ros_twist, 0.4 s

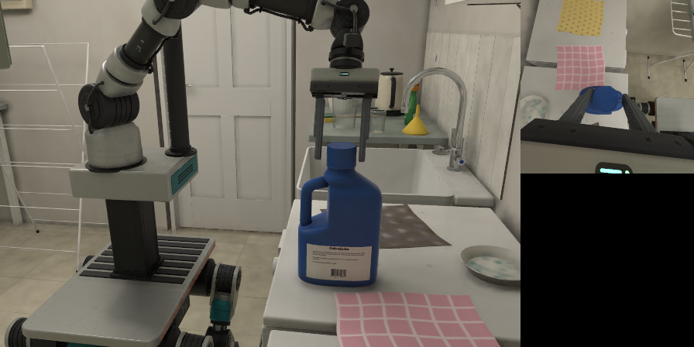R 223 579 271, 43 -3 -90, -8 -100 0, 72. Camera 1060 571 504, -94 -17 -31, -17 99 -2

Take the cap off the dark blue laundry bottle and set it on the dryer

twist: {linear: {x: 0.000, y: 0.002, z: -0.006}, angular: {x: 0.00, y: 0.00, z: 0.05}}
gripper: {position: 0.042}
